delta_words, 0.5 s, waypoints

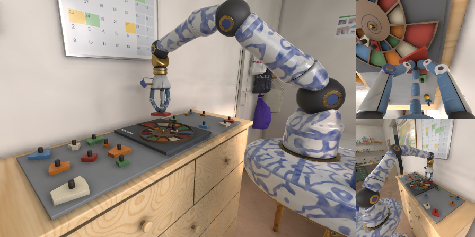R -74 175 790, 1 100 -1, -27 1 96, 7, tips 0 -10 146, 10 6 146, -11 6 146. Base. Camera 266, 0 27 96, 100 -2 0

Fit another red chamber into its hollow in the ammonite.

R left 48 down 17 near 33 cw 25 close 7t500508496i489494494m510494495 B500500500
